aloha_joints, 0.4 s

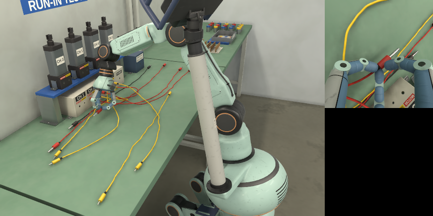R joints -18 14 88 22 65 -36, 476 247 44, -9 40 -91, 74 64 21, 11, tips 0 -11 132, 18 10 131, -7 5 132. Torso joints 30. Base. Camera -434 888 631, 57 -67 -48, -77 -64 -3
[-0.312, 0.242, 1.531, 0.391, 1.131, -0.621, 0.07, 0.000, -0.011, 0.132, 0.018, 0.010, 0.131, -0.007, 0.005, 0.132, 0.030, 0.000, 0.000, 0.000]

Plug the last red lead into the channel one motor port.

[-0.388, 0.187, 1.534, 0.206, 1.107, -0.133, 0.00, 0.000, -0.003, 0.128, 0.010, 0.006, 0.127, 0.002, -0.001, 0.125, 0.030, 0.000, 0.000, 0.000]
